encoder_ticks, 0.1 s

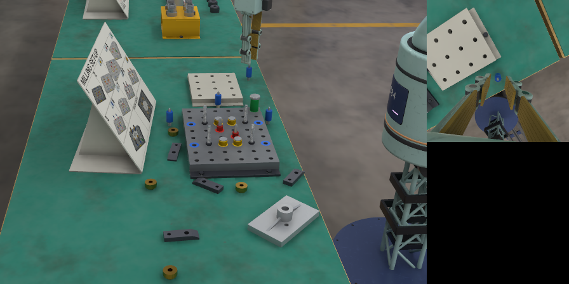R joints 33 42 127 0 12 5, 538 -324 88, 0 0 -100, -61 -79 0, 38. Torso joints 221. Camera 902 1644 904, -11 -86 -50, -99 11 3
2419,2521,3491,2052,2182,2101,38,221

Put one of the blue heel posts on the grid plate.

2418,2536,3492,2050,2164,2105,38,221
